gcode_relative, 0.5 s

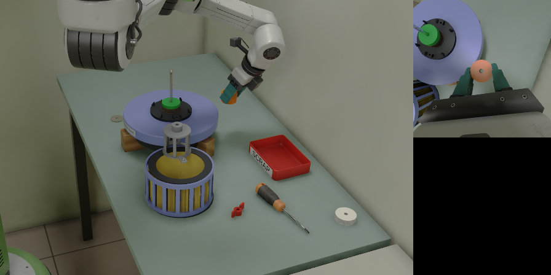R 482 552 148, -46 20 -86, 42 91 -1, 43. Base. Camera 760 -981 998, -18 82 -54, 97 24 3

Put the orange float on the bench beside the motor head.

G91 G1 X23.3 Y9.6 Z-102.1 A0.0 B0.0 C0.0 S38.0
